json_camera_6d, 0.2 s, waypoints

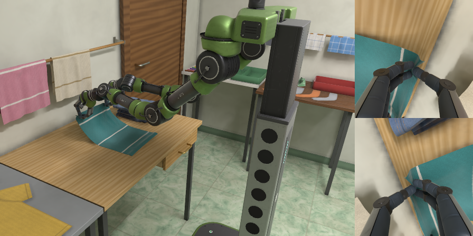R -413 -88 1845, -48 67 56, 64 71 -30, 0, tips 0 -4 141, 12 6 144, -12 7 144. L -513 -18 1680, -49 68 55, -82 -57 -2, 0, tips 0 6 141, 12 -8 144, -12 -9 145. Base. Camera 1631, 5 -91 -41
{"right": {"position": [-0.413, -0.088, 1.845], "rotation": [0.602, -0.209, 0.770, 0.636, 0.709, -0.304], "gripper": 0.000, "thumb": [0.000, -0.004, 0.141], "index": [0.012, 0.006, 0.144], "middle": [-0.012, 0.007, 0.144]}, "left": {"position": [-0.513, -0.018, 1.680], "rotation": [-0.302, 0.464, -0.833, -0.820, -0.572, -0.022], "gripper": 0.000, "thumb": [0.000, 0.006, 0.141], "index": [0.012, -0.008, 0.144], "middle": [-0.012, -0.009, 0.145]}, "base": [0.000, 0.000, 0.000]}

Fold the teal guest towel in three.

{"right": {"position": [-0.426, -0.089, 1.852], "rotation": [0.594, -0.207, 0.778, 0.630, 0.721, -0.288], "gripper": 0.000, "thumb": [0.000, 0.012, 0.132], "index": [0.012, -0.010, 0.136], "middle": [-0.012, -0.009, 0.137]}, "left": {"position": [-0.526, -0.019, 1.687], "rotation": [-0.310, 0.466, -0.829, -0.808, -0.588, -0.028], "gripper": 0.000, "thumb": [0.000, -0.010, 0.132], "index": [0.012, 0.007, 0.137], "middle": [-0.012, 0.007, 0.137]}, "base": [0.000, 0.000, 0.000]}
